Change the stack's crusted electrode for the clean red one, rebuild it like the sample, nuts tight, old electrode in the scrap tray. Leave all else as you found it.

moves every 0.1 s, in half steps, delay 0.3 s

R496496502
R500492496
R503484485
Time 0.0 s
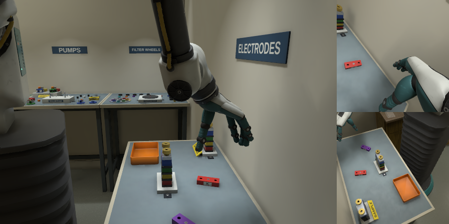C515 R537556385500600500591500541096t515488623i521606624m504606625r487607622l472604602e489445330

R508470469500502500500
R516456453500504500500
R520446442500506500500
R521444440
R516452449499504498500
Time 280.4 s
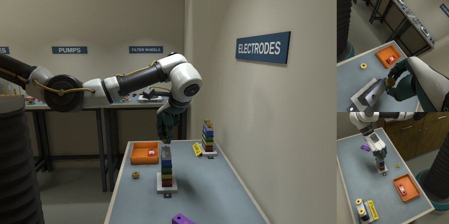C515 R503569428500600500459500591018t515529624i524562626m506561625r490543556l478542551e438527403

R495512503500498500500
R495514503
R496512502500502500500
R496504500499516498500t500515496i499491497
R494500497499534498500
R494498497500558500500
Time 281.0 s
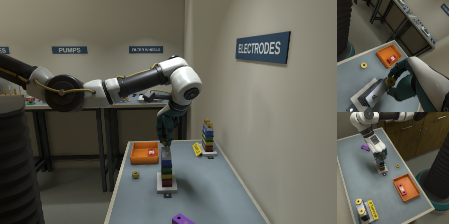C515 R503572428500600500458500591018t515529624i524562626m506561625r490543556l478542551e438528404

R496496497500578500500
R496496497500594500500t504515496
R496498500502602499500
R496498500502608499500
R496496500500610500500
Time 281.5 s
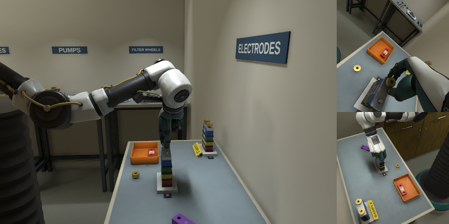C515 R503573428500600499503501600017t512529624i524562625m506562625r490543556l478542551e427541390

R496498500500612500500
R496498502499614498500
R496498500499614498500
R496498500498616501500t505514496
R497498499498616501500
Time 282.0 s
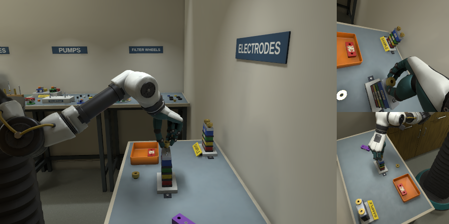C515 R503573428500600500584500555017t513530624i524562625m506562625r490543556l478542551e413555391

R496498502498616501500
R496498502498616501500
R496498502498616501500
R496498502498618501500
R498498501498616501500
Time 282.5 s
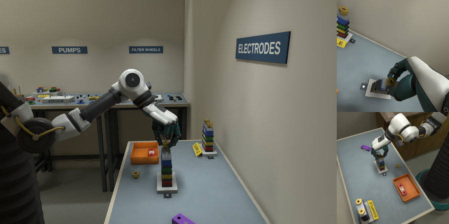C515 R503573428500600501591500458018t515529624i525562625m506562625r490543556l478542551e411556417

R498496501498600501500
R496496500498558501500
R496496500498520501500
hold
hold
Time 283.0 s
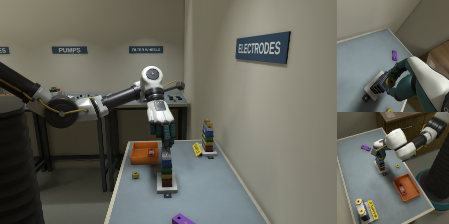C515 R503573428501600501520500402018t515529624i524562625m506561625r490543556l478542551e422542431

R498498501500498500500t502510498i499495499m500496499
R498498501500490500500t500502500i500499500m500499500
R498498501500464500500t500498500i500502500m500502500
R498498501500434500500t500496500i500504500m500504500
R498498501500410500500i500504500m500504500
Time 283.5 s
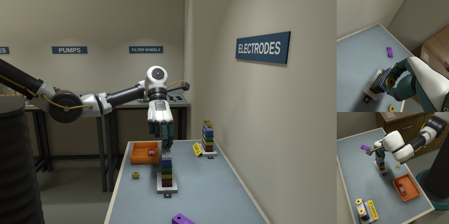C515 R503573428500600500518500402018t515529624i524562625m506562625r490543556l478542551e422542431

R496496500500400500500
R496494500499396498500t500500499i500503500m500503500r500498502l500499502
R496494502499396498500t500501500r500499504l501498503
R496496502499396498500i499501500r501497505l501498506
R498496501500396500500r500499506
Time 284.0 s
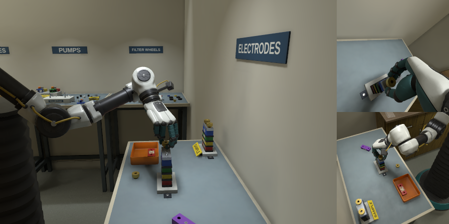C515 R503573428499600501575501434027t515524624i525567626m506566625r490543556l478542551e412555420

R498496501500394500500r500500504l500500503
R498496501500394500500r500501503l500500502
R496496500500394500500r500500502l500500502
R496496500501396502500r500500502
R497494499501396502500
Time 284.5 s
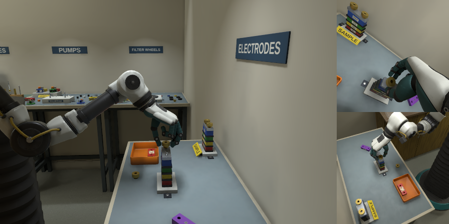C515 R503573428500600499598500522028t515525624i524568626m506568625r490541563l478540557e411557396

R498496501501396502500r500500501
R500496500501394502500
R500496500501394502500
R498494501503402501500
R496494502500410500500
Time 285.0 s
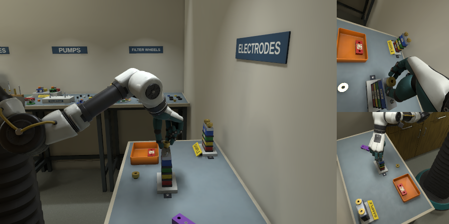C515 R502573428500600499541501591028t515525624i524568626m506568625r490541566l478540559e423545387

R496494500500432500500
R494494501500466500500
hold
hold
R497496499
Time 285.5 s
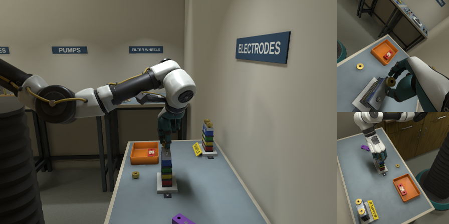C515 R503573428500600500471500596028t515525624i524568626m506568625r490540566l478540559e435532399

hold
hold
hold
hold
hold
